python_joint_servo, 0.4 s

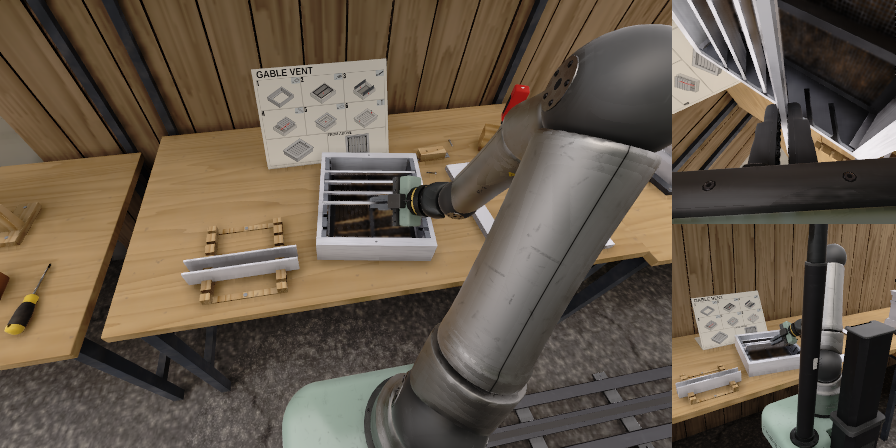R joints 41 26 16 131 90 42 -23, 509 -50 123, 60 54 -59, -75 14 -64, 6. Torso joints 510. Base. Camera 7 137 696, 62 -10 -78, -17 -99 0
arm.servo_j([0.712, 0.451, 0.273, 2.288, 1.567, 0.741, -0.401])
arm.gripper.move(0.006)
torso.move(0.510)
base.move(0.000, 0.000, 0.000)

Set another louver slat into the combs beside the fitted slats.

arm.servo_j([0.708, 0.468, 0.271, 2.276, 1.572, 0.735, -0.409])
arm.gripper.move(0.000)
